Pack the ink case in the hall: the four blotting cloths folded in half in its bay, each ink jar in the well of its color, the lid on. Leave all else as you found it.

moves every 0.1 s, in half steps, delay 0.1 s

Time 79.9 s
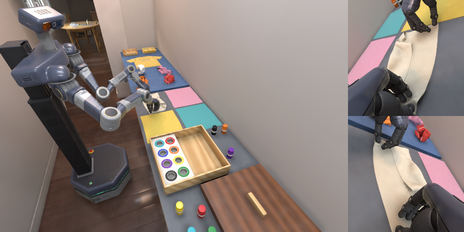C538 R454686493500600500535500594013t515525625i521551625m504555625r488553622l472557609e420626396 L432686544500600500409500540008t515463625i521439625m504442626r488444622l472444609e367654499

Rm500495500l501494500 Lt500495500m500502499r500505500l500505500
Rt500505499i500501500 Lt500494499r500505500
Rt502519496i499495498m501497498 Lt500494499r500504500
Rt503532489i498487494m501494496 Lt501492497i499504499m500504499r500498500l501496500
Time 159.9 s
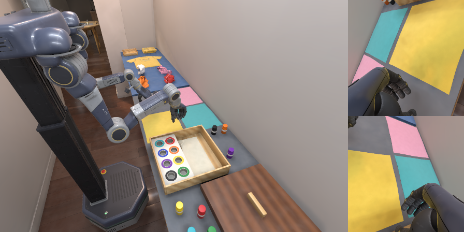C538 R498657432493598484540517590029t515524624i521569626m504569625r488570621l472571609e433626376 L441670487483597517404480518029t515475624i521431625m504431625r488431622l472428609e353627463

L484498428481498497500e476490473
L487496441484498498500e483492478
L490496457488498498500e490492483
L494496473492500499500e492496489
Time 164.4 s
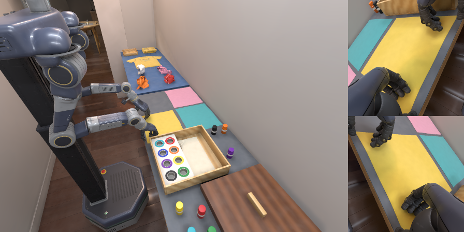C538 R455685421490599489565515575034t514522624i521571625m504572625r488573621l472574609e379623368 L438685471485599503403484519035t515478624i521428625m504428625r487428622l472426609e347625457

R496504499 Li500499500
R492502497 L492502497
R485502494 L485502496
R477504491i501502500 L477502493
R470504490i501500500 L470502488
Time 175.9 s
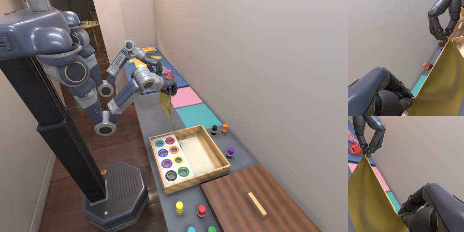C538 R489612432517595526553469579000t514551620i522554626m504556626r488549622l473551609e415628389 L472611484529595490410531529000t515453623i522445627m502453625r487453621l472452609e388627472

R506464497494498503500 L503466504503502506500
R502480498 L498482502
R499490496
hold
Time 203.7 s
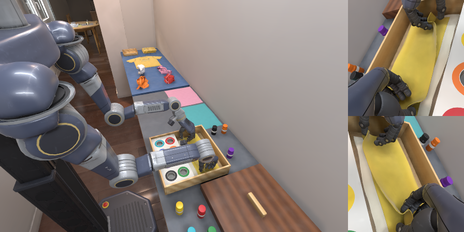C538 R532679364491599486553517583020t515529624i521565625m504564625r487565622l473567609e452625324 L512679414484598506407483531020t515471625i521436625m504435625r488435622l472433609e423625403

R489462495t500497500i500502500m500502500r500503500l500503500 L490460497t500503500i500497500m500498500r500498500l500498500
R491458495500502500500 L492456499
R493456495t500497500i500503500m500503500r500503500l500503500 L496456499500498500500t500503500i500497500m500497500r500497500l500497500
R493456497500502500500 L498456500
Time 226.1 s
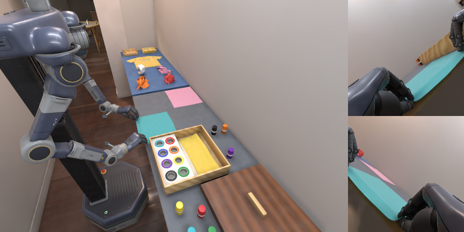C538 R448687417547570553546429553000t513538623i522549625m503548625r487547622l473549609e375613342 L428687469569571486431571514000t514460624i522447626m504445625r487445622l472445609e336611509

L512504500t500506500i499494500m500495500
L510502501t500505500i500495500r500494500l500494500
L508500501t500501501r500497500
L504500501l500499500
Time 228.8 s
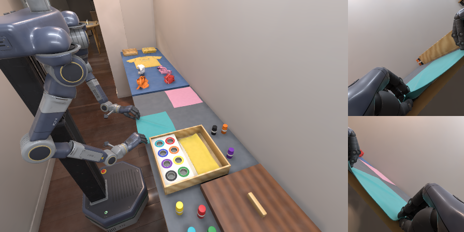C538 R448687417547570553546429553000t513539623i522549625m503548625r487547622l473549609e375613342 L429688471569571486431571514000t516456622i521442625m504445625r487448622l473446609e344610516

Re529500474 Lm501504498
Re538498468 Ll500501500
Re542498468 Li499510496
Re544498469
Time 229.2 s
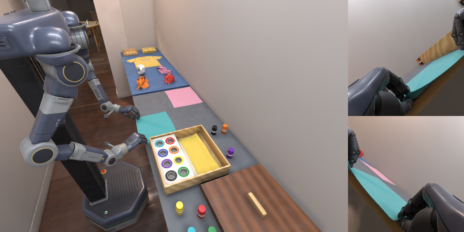C538 R448687417547570553546429553000t513539623i522549625m503548626r487547622l473549609e380613337 L429688471570571486431571514000t516456622i521442626m504445625r487449622l473447609e344610516

Re547500473
Re547498475
Re549498479
Re552498480
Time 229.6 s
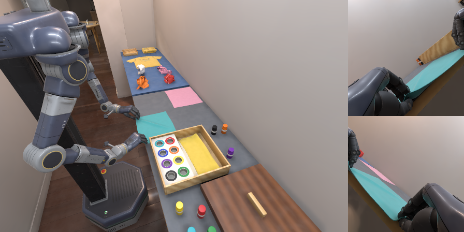C538 R448686417547570553546429553000t513539623i522549625m503548625r487547622l473549609e392612330 L429688471570571486431571514000t516456622i521442625m505445625r487449622l473447609e344610516

Re554498484
Re557498488
Re559500491
R500504498e556500494 L500498500
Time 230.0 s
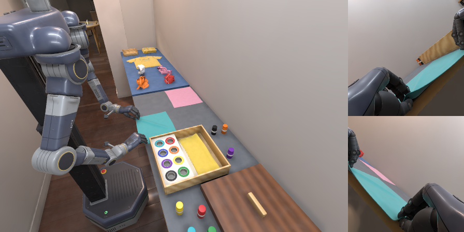C538 R448687417547570553546429553000t513539623i522549625m503548626r487547622l473549609e404611326 L429688471570571487431571514000t516456622i521442625m505445625r487449622l473447609e344610516

R500496500e531494491 L500488500
R502484502498500502500e500490488 L502476502500500502500
R508464503497500505500e487480480 L508460503501500506500e487474522
R515450504493500505500e488472471 L515450506501500508500e484468527
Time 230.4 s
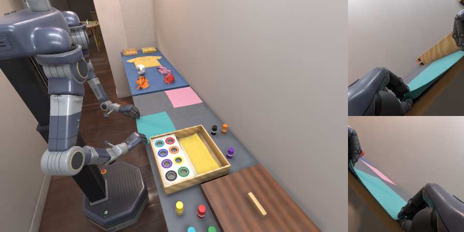C538 R448685418546571553547430554000t513539623i522548625m503547625r487547622l473549609e408610325 L430685471569571486430570514000t516456622i521442625m505445625r487449622l473447609e343609517

R519446507491500507500e488472473 L519446507501502510500
R526446510491500507500 L525446508502502512500
R528448510491498507500 L530448510504502512500t501488495i499511496m500504498
R530450510493498507500 L530450510503502510500t501489496i499510497
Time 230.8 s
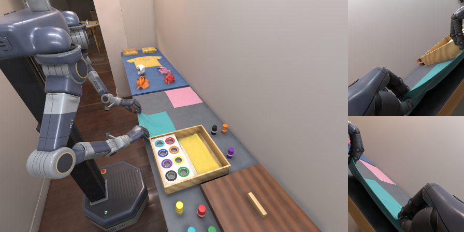C538 R452674419542577548550436558000t513539623i522548625m503547625r487547622l473549609e404605319 L434674472563577487425564515000t516456622i521442625m505445625r487449622l473447609e339602522

R530450510493498507500 L530450510501500510500
R530450512493498505500 L532450510501500510500
R532452512493498505500 L532452512503502508500t501487494i500512495m500505498
R534454513495498505500 L534456511503502508500t501483493i499514495m500506498r500501500
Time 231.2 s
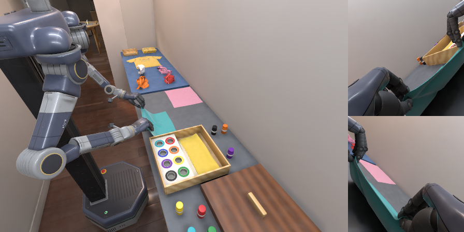C538 R460662422537582543553443563000t512539623i522548625m503547625r487547622l473549609e395604320 L442662474556582488420557517000t516456623i521442626m504445625r487449622l473447609e332600519

R535456515495498505500 L536456511501502508500t501489495i499511496m500504498
R537456515495498505500 L538456511501502506500t501487494i499512496m500504498
R538456513495498505500 L538456513501502506500t501483492i499514494m500506497l500501500
R536458513495498505500 L538456513501502506500t501488495i499511496m500504498
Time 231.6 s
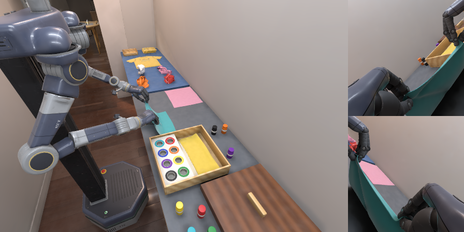C538 R468653425533585540554448566000t512539623i521548625m503547625r487547622l473549609e384612334 L450653477551585488417552519000t516456623i521442626m504446625r487450622l473447609e328611499

R536458513495496505500 L536456513501504508500
R536456513495496505500e515538562 L536456513503504508500
R534454513493498505500e518538568 L534454513503502508500
R532452512492498503500e528536567 L530454512501502508500
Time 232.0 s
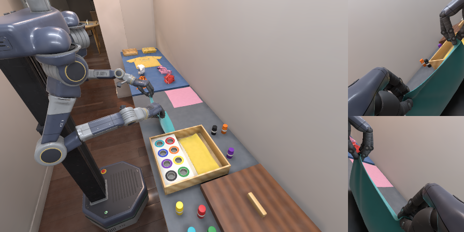C538 R475645427529588538554452569000t512539623i521548625m503547625r487547622l473549609e385619344 L457644480547588488415548522000t516456623i521442626m504447625r487450622l473448609e335618492

R528450510493498505500 L527450508501502508500
R523448509493498505500 L525448506503502508500
R521446507493496505500 L523446507503504508500t501488495
R521446507495496505500 L521446505503504508500
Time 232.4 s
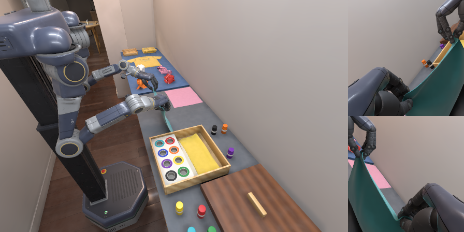C538 R482634430526591533555458572000t512539623i522548625m503547625r487547622l473549609e393626359 L464634482541590489413543524000t516456623i521442626m504447625r487450622l473448609e350626483

R519446505493496505500 L519446503503502510500e635510396
R517444506493496505500 L517446504503504510500e640492407
R517442506493496505500 L517442506503504510500t501484493i500513495m501505498
R515442506493496505500 L515442506503504510500t501486494m501504498
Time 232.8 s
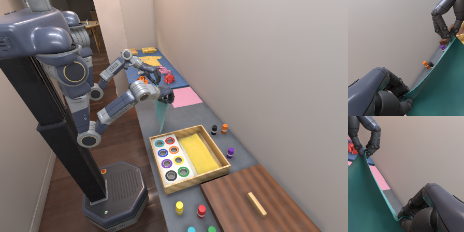C538 R486622431521593530554464576000t512539623i522548625m503547626r487547622l473549609e405629375 L468622483535593489411537527000t516456623i521442626m504447624r487450622l473448609e377629463

R511442506493496505500 L513442504503504508500t501483492i499514495m501505498
R509444507493496505500 L511444505503504508500t500488495i499511496m500504498
R507454505492496503500 L507452503503502508500
R504466501494498503500 L504464501501502506500
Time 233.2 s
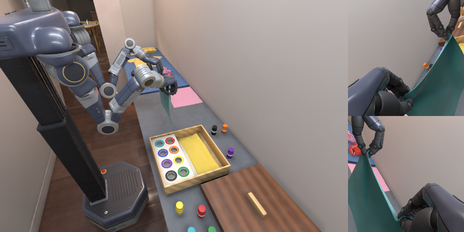C538 R489610432517595525553470579000t512540623i522548625m503547626r487547622l473549609e420627392 L471610485529595490410530530000t516456623i521442626m504447625r487450622l473448609e400621457

R502480500 L502480500
hold
hold
hold
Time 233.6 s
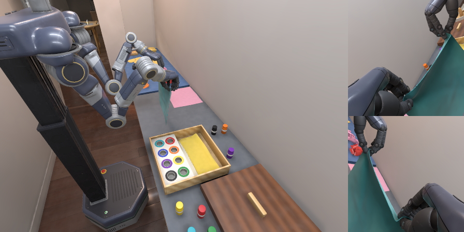C538 R491605433515596523553472580000t512540623i522548625m503547626r487547622l473549609e426624397 L472605485526596491409528531000t516456623i522442626m504447625r487450622l473448609e407618457

hold
hold
hold
hold
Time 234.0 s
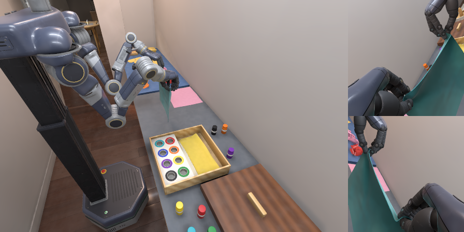C538 R490605433515596523553472580000t512540623i522548625m503547626r487547622l473549609e426624397 L472605485526596491409528531000t516456623i522442626m504447625r487450622l473448609e407618457

hold
hold
hold
hold
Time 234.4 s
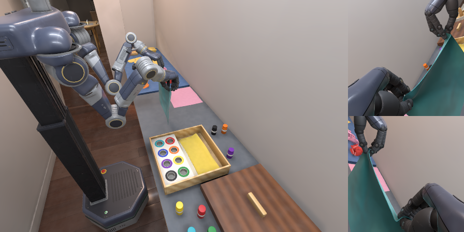C538 R490605433515596523553472580000t512540623i522548625m503547626r487547622l473549609e426624397 L472605485526596491409528531000t516456623i522442626m504447625r487450622l473448609e407618457

hold
hold
hold
hold
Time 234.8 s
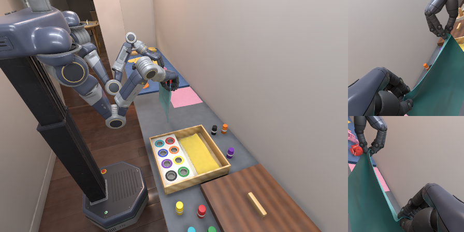C538 R490606433515596523553472580000t512540623i522548625m503547626r487547622l473549609e426624397 L472606485526596491409528531000t516456623i522442626m504447625r487450622l473448609e407618457

hold
hold
hold
hold
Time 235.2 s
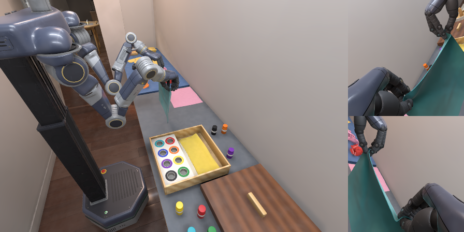C538 R490605433515596523553472580000t512540623i522548625m503547626r487547622l473549609e426624397 L472605485526596491409528531000t516456623i522442626m504447625r487450622l473448609e407618457

hold
hold
hold
hold
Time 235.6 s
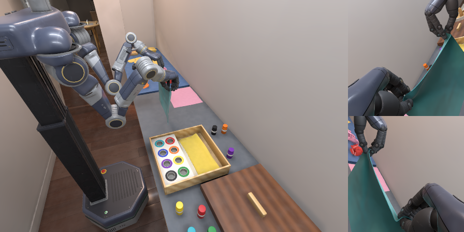C538 R490605433515596523553472580000t512540623i522548625m503547626r487547622l473549609e426624397 L472605485526596491409528531000t516456623i522442626m504447625r487450622l473448609e407618457

hold
hold
hold
hold
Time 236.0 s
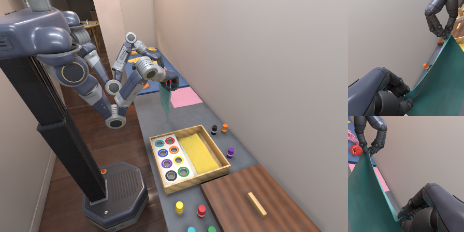C538 R490605433515596523553472580000t512540623i522548625m503547626r487547622l473549609e426624397 L472605485526596491409528531000t516456623i522442626m504447625r487450622l473448609e407618457

hold
hold
hold
hold
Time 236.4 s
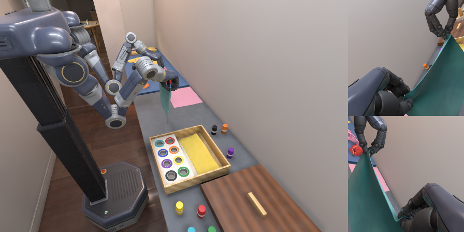C538 R490605433515596523553472580000t512540623i521548625m503547626r487547622l473549609e426624397 L472605485526596491409528531000t516456623i522442626m504447625r487450622l473448609e407618457

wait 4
B500496500
B500487500
B500476500
B500467500
